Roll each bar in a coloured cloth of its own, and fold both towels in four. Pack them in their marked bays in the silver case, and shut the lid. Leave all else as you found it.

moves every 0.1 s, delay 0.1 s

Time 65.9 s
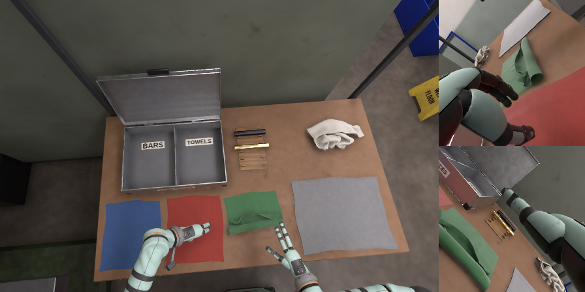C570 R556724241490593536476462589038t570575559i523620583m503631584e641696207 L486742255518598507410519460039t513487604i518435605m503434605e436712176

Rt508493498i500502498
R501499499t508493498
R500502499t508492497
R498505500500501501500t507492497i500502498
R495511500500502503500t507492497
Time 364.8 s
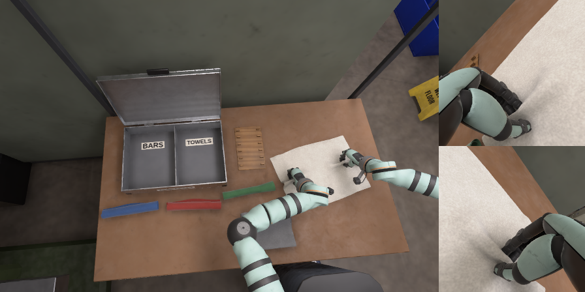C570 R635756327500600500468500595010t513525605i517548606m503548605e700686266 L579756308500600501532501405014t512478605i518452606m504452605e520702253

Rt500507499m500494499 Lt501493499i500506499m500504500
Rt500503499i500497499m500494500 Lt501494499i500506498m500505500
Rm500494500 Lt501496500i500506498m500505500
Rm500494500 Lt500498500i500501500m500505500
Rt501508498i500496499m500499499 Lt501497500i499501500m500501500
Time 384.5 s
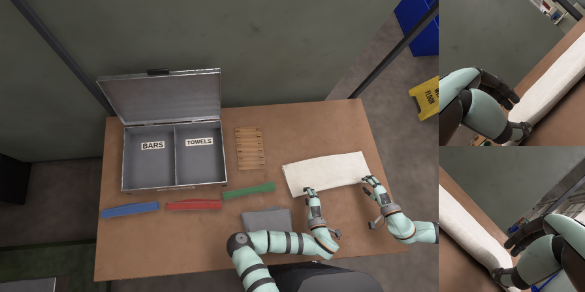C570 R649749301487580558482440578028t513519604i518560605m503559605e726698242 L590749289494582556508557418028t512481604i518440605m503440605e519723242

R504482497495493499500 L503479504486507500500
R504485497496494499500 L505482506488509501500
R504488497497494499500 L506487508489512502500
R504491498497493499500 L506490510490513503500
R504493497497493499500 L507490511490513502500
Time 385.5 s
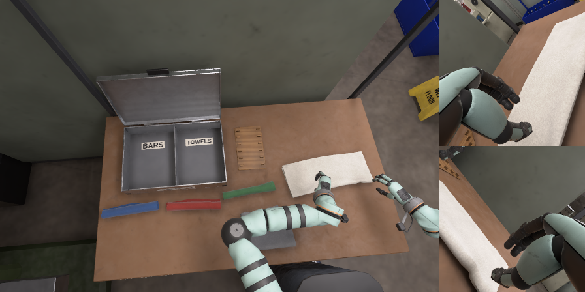C570 R655738298479588542459453578028t513519604i518560605m503559605e734677233 L597736298501599515468515407028t512481604i518440605m503440605e515696252

R504493497498493499500 L507492511491513502500
R504494497498494499500 L507494510493514502500
R502495497498494499500 L507496509496515501500
R501496497498494498500 L506497508499516501500
R501495497498494498500 L506498507500516501500
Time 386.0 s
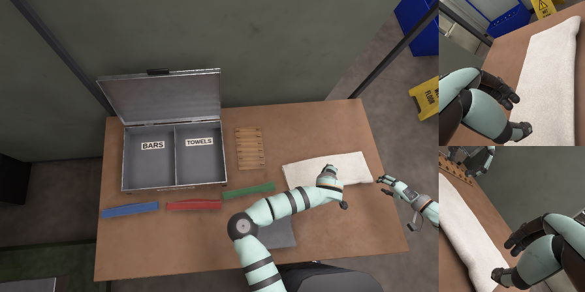C570 R657736297476590536449457574028t513519604i518560605m503559605e735672229 L602734304499600501444500417028t512481604i518440605m503440605e520690255

R501495497498494499500 L506499507499516501500
R502496497499495499500 L506500507499517501500
R502496497499495499500 L506500507500517501500
R501496497498494499500 L506499506500516501500
R501496497498494498500 L506499506500516501500
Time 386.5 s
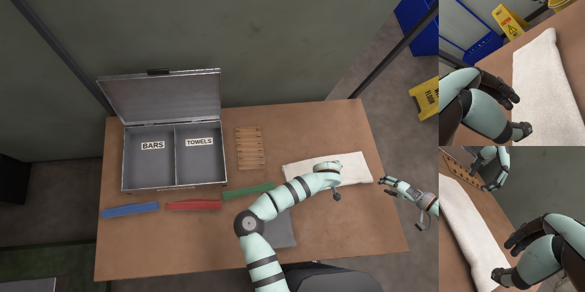C570 R658734295474592530440460569028t513519604i518560605m503559605e736669227 L605734309497600500421498439028t512481604i518440605m503440605e525692257

R501496497499494498500 L506499507500516501500
R501496497499494498500 L505499507500516502500
R501496497498495499500 L505499507499516502500
R500496497498495499500 L505499506499514501500
R500496497499496499500 L505499504500512501500
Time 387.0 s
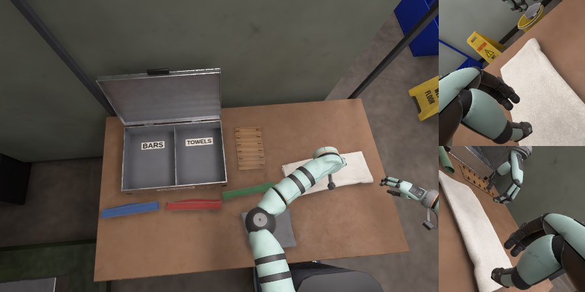C570 R659733294474593525431464563028t513519604i518560605m503559605e734664227 L609734313494600499406494467028t512481604i518440605m503440605e534693260

R500497498499497499500 L502499502501509501500
R500498498 L501499501501505500500
L500498500500502500500
hold
hold
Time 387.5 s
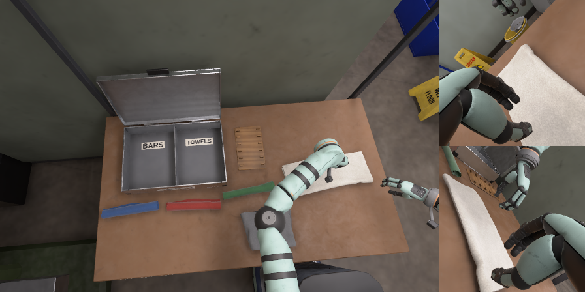C570 R659732294474594522428466560028t513519604i518560605m503559605e733660228 L611735315493600500402493481028t512481604i518440605m503440605e540693261

hold
L500501499t500506500i500494500m500494500
L501503499t500512500i500488500m500488500
L503505498500500499500t500514500i500486500m500486500
L505508498
L506511499501500498500
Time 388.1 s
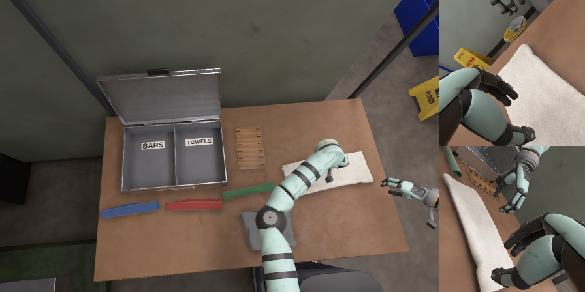C570 R659732294474594522428466560028t513519604i518560605m503559605e733660228 L612736315493600500402494481047t512490604i518430605m503430605e541695260

L508514499
L508515499501500499500
L508514499501500498500
L508514499
L508514499500501498500
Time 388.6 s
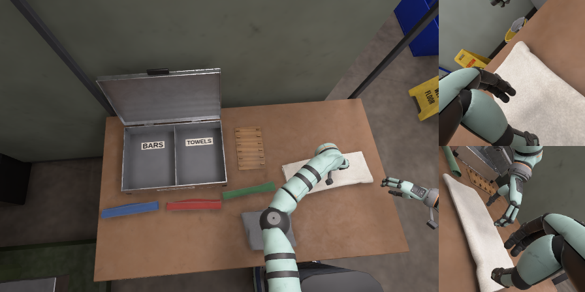C570 R659732294474594522428466560028t513519604i518560605m503559605e733660228 L617745316496600501402497481057t512496604i518426605m503426605e545700260

L506512499
L503509498
L500507498
L499505499
L499505499
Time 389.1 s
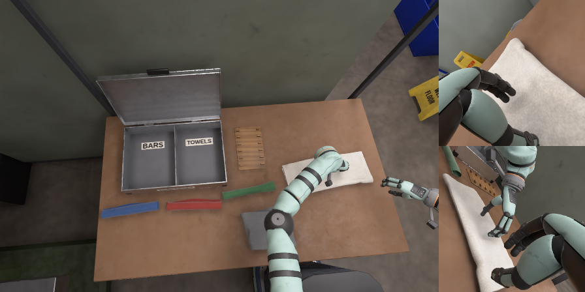C570 R659732294474594522428466560028t513519604i518560605m503559605e733660228 L620752316498600501402498482057t512496604i518426605m503426605e549704259

L500505498501500499500
L500505499
L499504499
L498503498
L498503499
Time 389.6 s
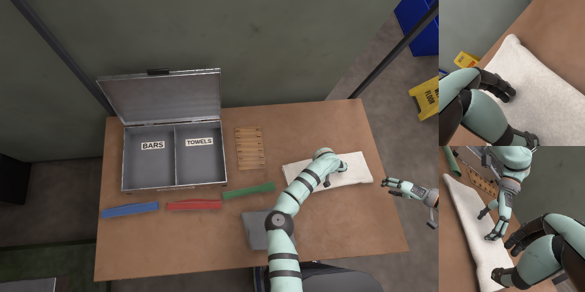C570 R659732294474594522428466560028t513519604i518560605m503559605e733660228 L620755316499600502402499482058t512496604i518426605m503426605e549706258

L499503499
hold
Li500500501
hold
Lt501500501
Lt501500500m500499501
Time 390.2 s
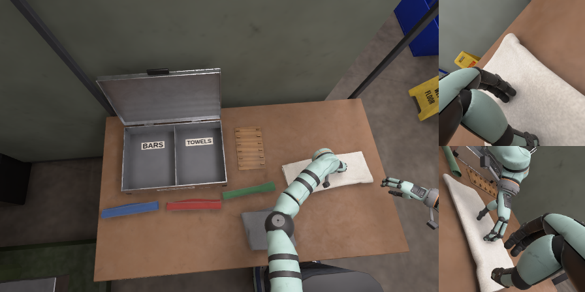C570 R659732293474594522428466560028t513519604i518560605m503559605e733660228 L620756316499600502402500482058t512496605i518426606m503426605e550706258

L498503499t501496500i500501500m500503501
Li500503500m500505501
Lt500495500m500505500
Lt500495500m500505500
Lt500495500i500504500m500505500
Lt500495500m500505500
Lt500495500m500505500
Lt500495500i500504500m500505500
Lt500495500i500504500m500505500
Lt500495500i500504500m500505500
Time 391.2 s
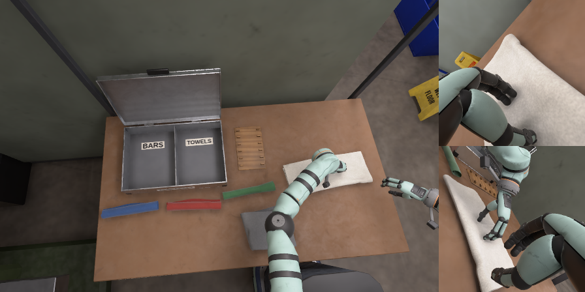C570 R659732293474594522428466560028t513519604i518560605m503559605e733660228 L620756316500600502402500482048t512491604i518429605m503431605e550706258

Li500505500m500505500
Lt501495500m500505500
Li500505500m500505500
Li500505500m500505500
Lt500496500i500505500m500505500
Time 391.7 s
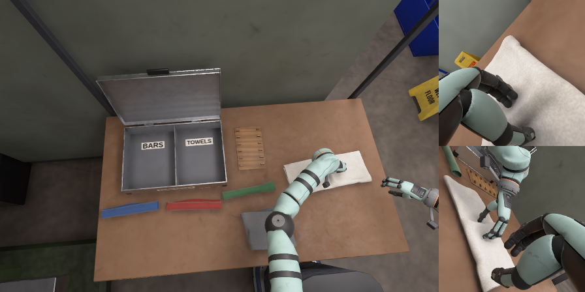C570 R659732293474594522428466560028t513519604i518560605m503559605e733660228 L620756316499600502402500482041t512488604i518433605m503436605e550706258

Lt500496500i500505500m500505500
Lt500495500i500505500m500505500
Li500505500m500505500
Lt500495500i500506500m500505500
Lt500495500i500506500m500505500
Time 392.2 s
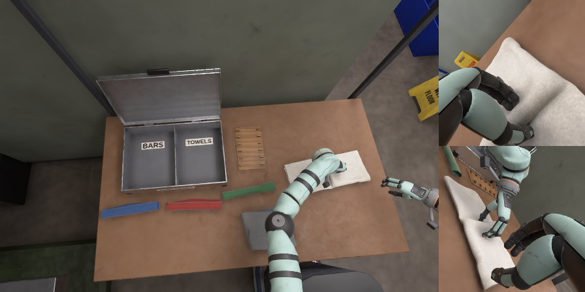C570 R659732293474594522428466560028t513519604i518560605m503559605e733660228 L620756316499600502402500482032t512485605i517439605m503442605e550706258

Lt501495500i500506500m500505500
Lt501495500i500506500m500505500
Lt501494500i500506500m500505500
Lt500494500i500506500m500505500
Lt500493500i500507500m500505500
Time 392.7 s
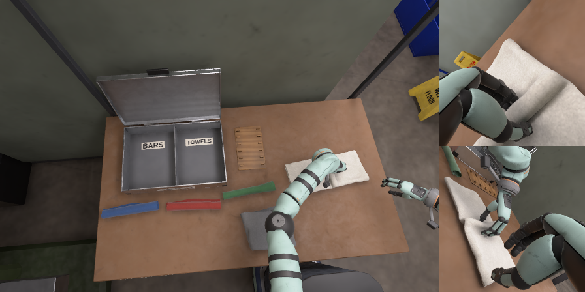C570 R659732293474594522428466560028t513519604i518560605m503559605e733660228 L620756316499600502402500482022t512481605i517446606m503448605e550706258

Lt500493500i500507500m500505500
Lt500492499i500507499m500505500
Lt500496499i500508499m500506500
Li500508499m500506500
Li500503499m500506499
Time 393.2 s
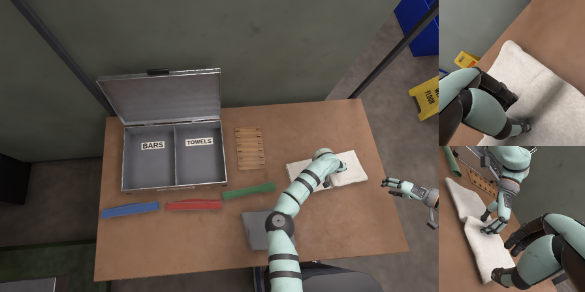C570 R659732293474594522428466560028t513519604i518560605m503559605e733660228 L620756316499600502402499482012t512478605i517453606m503454606e550706258

Li500501499m500507499
Lt501493499i500505499m500502499
Lt501489498i500507498m501502499
Lt501486497i500509497m501502498
Li499508497m501504498
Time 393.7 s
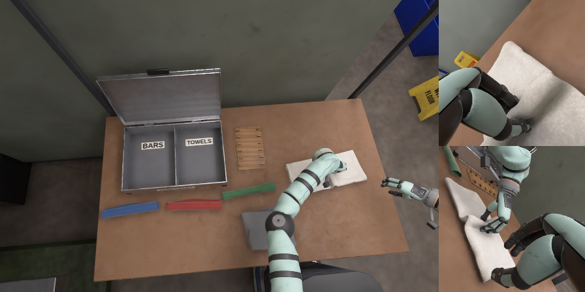C570 R659732293474594522428466560028t513519604i518560605m503559605e733660228 L620756316499600502402499482008t512478605i518456606m503457605e550706258

Li499508497
hold
hold
hold
hold
Lt501487496
hold
hold
Lt501487497
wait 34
L499500498t502479493i499512495m500506497
L499496498t503469487i498519490m500510495
L499490499500500499500t504465483i496521488m500511493
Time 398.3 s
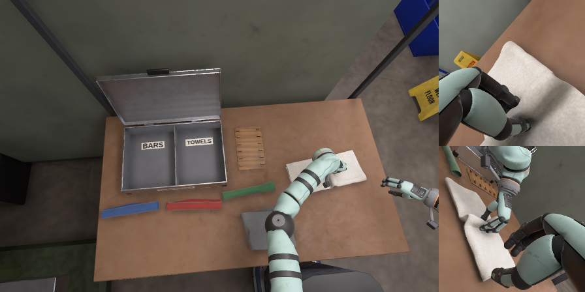C570 R659732294474594522428466560028t513519604i518560605m503559605e733660228 L620755316499600502402499482006t513476605i520459605m504457605e550706258

L500482499t504464483i495520488m501512493
L502476498500500499500i496522488
L504473498500500498500
L504472499e501485503
L504473499500500498500t504464483i497523487m501512494e502484504
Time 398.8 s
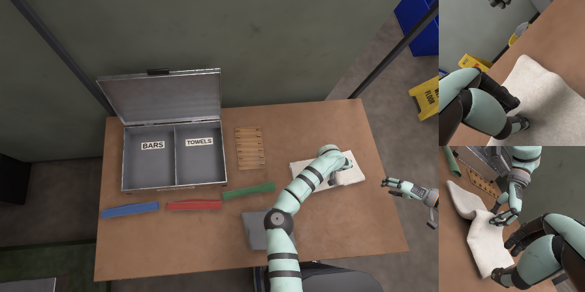C570 R659732293474594522428466560028t513519604i518560605m503559605e733660228 L621745316501600502402501482004t513475605i518459605m504458605e548702259

L505473499500500498500m501513494
L506473499500500498500
L506473500501500498500i497523486m502513493
L506474500501500498500t505463482
L507474499500500498500
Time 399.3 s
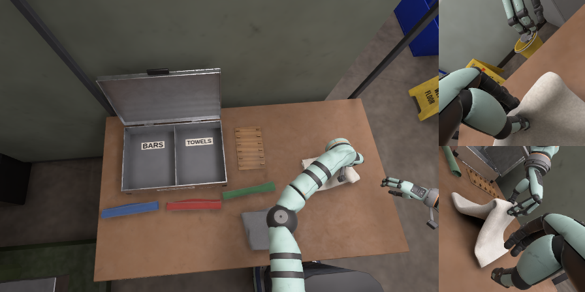C570 R659732294474594522428466560028t513519604i518560605m503559605e733660228 L625730316504600502402505482004t513475605i518459605m503459606e549694261

L508474499500500498500i496524486
L508474500501500498500
L508474500501500498500
L509474500500500498500
L509475500500500498500
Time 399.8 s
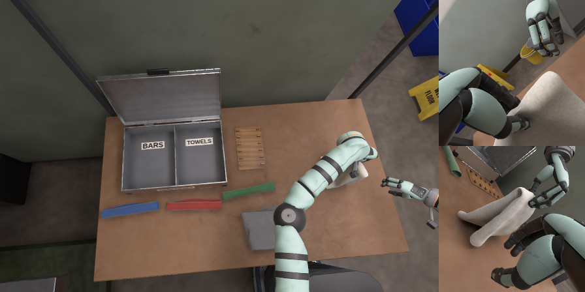C570 R659732294474594522428466560028t513519604i518560605m503559605e733660228 L630718317507600503402508482003t513475605i518458605m503459606e553687262

L508477499501500498500
L506480499
L503485500
L502491499500500499500
hold
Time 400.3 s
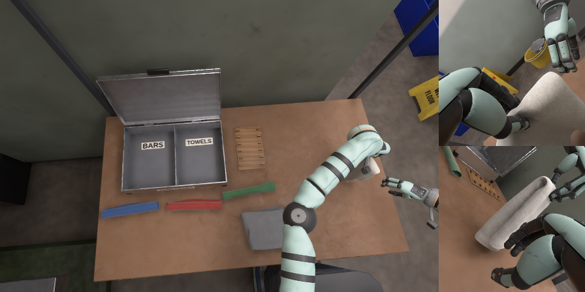C570 R659732294474594522428466560028t513519604i518560605m503559605e733660228 L634707318510599503402510482003t513475605i519458605m503459606e558681262

hold
hold
hold
hold
L498498498
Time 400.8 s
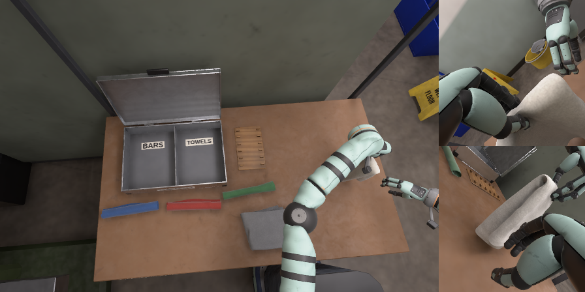C570 R659732294474594522428466560028t513519604i518560605m503559605e733660228 L635707318510599503402511482003t513475605i519458605m503459606e558680262

hold
L498498498
hold
hold
hold
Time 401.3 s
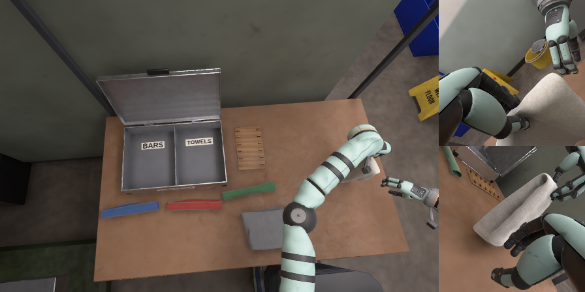C570 R659732294474594522428466560028t513519604i518560605m503559605e733660228 L634707318510599503402511482003t513475605i519458605m503459606e558680262

hold
hold
hold
hold
hold
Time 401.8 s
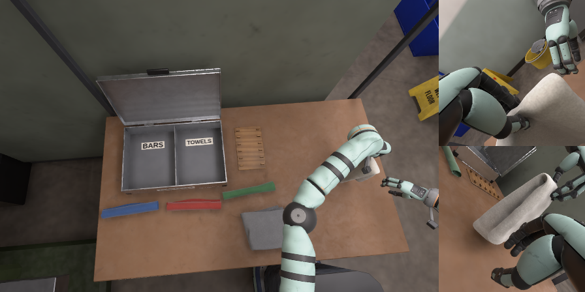C570 R659732294474594522428466560028t513519604i518560605m503559605e733660228 L634707318510599503402511482003t513475605i519458605m503459606e558680262

hold
hold
hold
hold
hold
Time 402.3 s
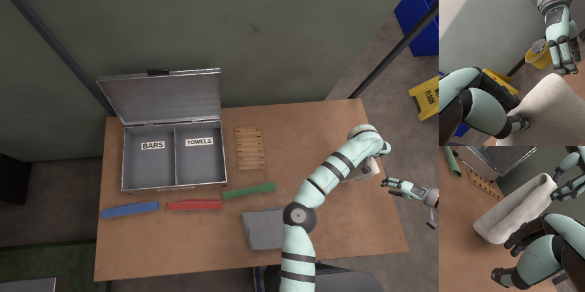C570 R659732294474594522428466560028t513519604i518560605m503559605e733660228 L634707318510599503402511482003t513475605i519458605m503459606e558680262

hold
hold
hold
hold
hold
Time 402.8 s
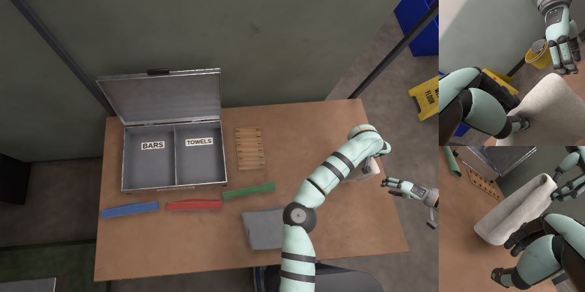C570 R659732294474594522428466560028t513519604i518560605m503559605e733660228 L634707318510599503402511482003t513475605i519458605m503459606e558680262

hold
hold
hold
hold
hold
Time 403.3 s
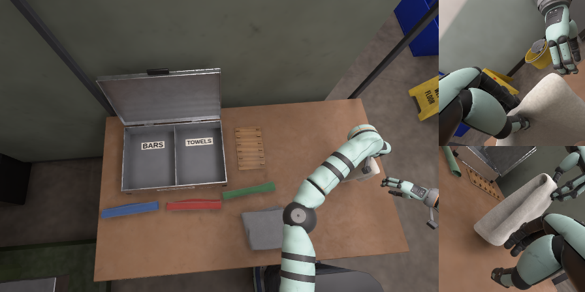C570 R659732294474594522428466560028t513519604i518560605m503559605e733660228 L634707318510599503402511482003t513475605i519458605m503459606e558680262

hold
hold
hold
hold
hold
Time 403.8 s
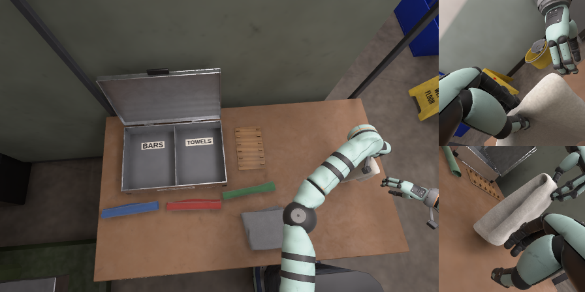C570 R659732294474594522428466560028t513519604i518560605m503559605e733660228 L634707318510599503402511482003t513475605i519458605m503459606e558680262

hold
hold
hold
hold
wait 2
L497500498
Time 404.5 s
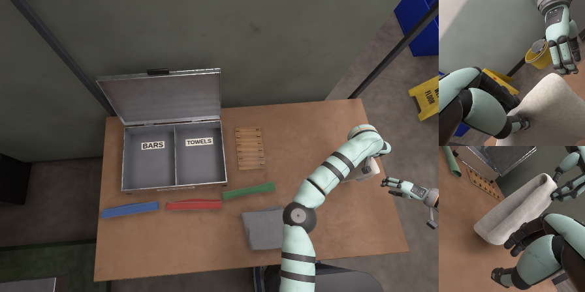C570 R659732294474594522428466560028t513519604i518560605m503559605e733660228 L634707318510599503402511482003t513475605i519458605m503459606e558680262

L495502497
L492505497500500499500
L489508497500500498500
L486510496501500498500
L483511496501500498500
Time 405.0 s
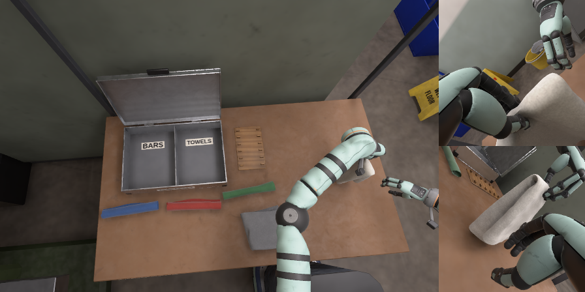C570 R659732294474594522428466560028t513519604i518560605m503559605e733660228 L631710317512599504402512482003t513475605i519458605m503459606e554683262

L482510495500500498500
L481509495500500498500
L480507495500500497500e479509497
L479506495500500497500
L478505495500500497500
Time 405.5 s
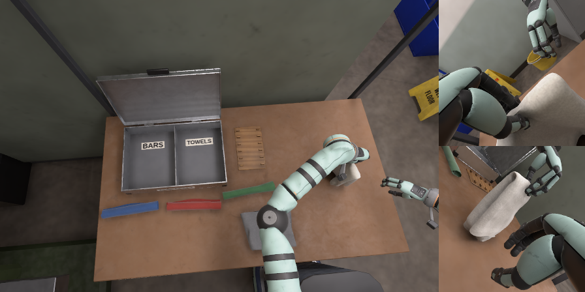C570 R659732294474594522428466560028t513519604i518560605m503559605e733660228 L621716315516599505403517482003t513475605i519458605m503459606e541690261

L479505495500500497500
L479505496500500497500
L480506496500501497500
L480508495501501497500
L481509495501500497500
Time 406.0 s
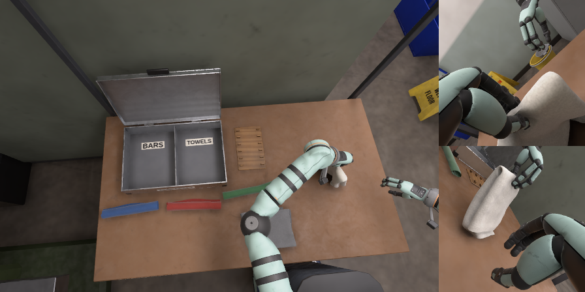C570 R659732294474594522428466560028t513519604i518560605m503559605e733660228 L610720313522597506404522482003t513474605i519458605m503459606e530696258

L482510496500500497500
L482512496500500497500
L483512496500500496500
L483513496501500496500
L484514496501500496500
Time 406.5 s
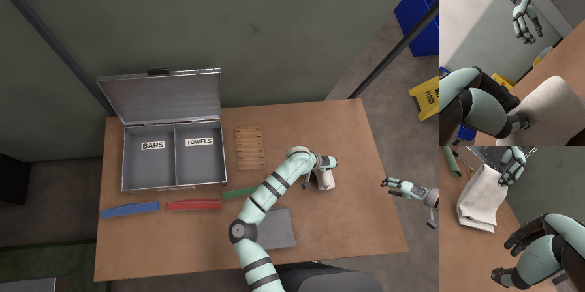C570 R659732294474594522428466560028t513519604i518560605m503559605e733660228 L601727312528596507406529482003t513474605i519458605m503459606e521704252

L485513497501500496500
L486515497501500495500
L486516496501500494500
L487517496501501493500
L488517497501500493500
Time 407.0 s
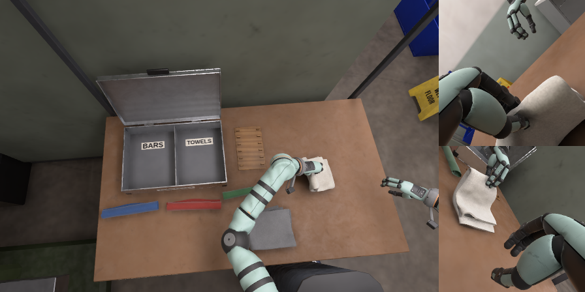C570 R659732294474594522428466560028t513519604i518560605m503559605e733660228 L593736310537593509409538483003t513474605i519458605m503458606e516713246

L489517497501500492500
L489518497502500492500
L488518497502500492500
L488518497502500491500
L490516498501500492500
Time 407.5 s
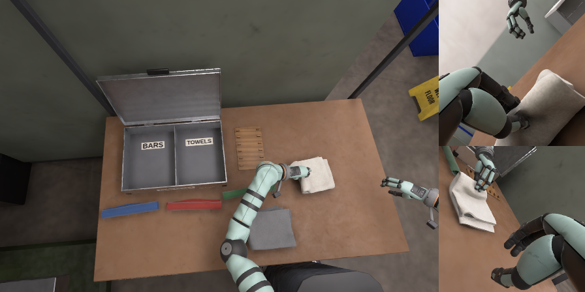C570 R659732294474594522428466560028t513519604i518560605m503559605e733660228 L587747309551586511416552485003t513474605i519458605m503458607e515724238

L492513498501500493500
L494508498501500494500
L496504498501500497500
L498502498
hold
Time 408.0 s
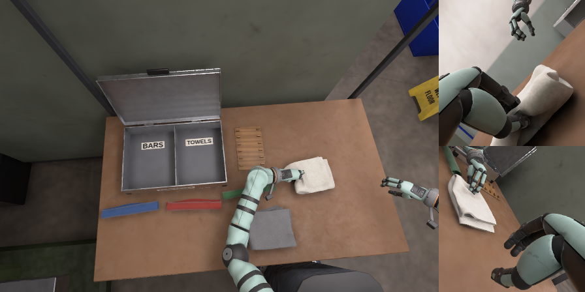C570 R659732294474594522428466560028t513519604i518560605m503559605e733660228 L584752309559580512421560486003t513474605i519458606m503458607e517730234

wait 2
L500499499500500499500
Lt503468486i496520489m501511493
Lt501487495i499500499m500494499
Lt500510500i500480501m500476501
Lt499519500i500476500m500472500
